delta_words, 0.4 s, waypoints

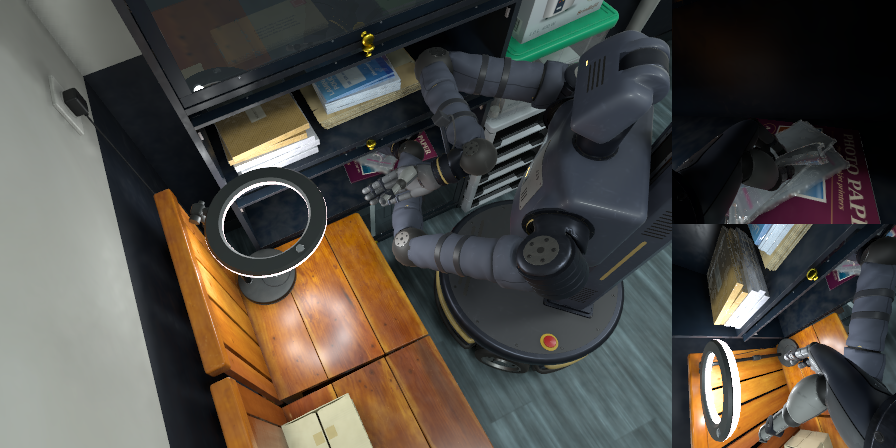R 13 813 512, -86 12 -50, -28 72 64, 96, tips 15 -12 123, 21 106 124, 4 106 125, -13 107 122, -28 104 102. L 84 1158 935, 19 86 47, 79 14 -59, 0, tips 14 -36 125, 16 -57 126, 7 -44 73, -10 -41 65, -22 -40 58. Camera 1552, -8 87 48, 100 9 0

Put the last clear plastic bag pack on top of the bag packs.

R right 0t500500500i500500500r500500500 L left 1 down 8 away 2 tipright 5t500497499i500503499m500500500r500500500l500500500
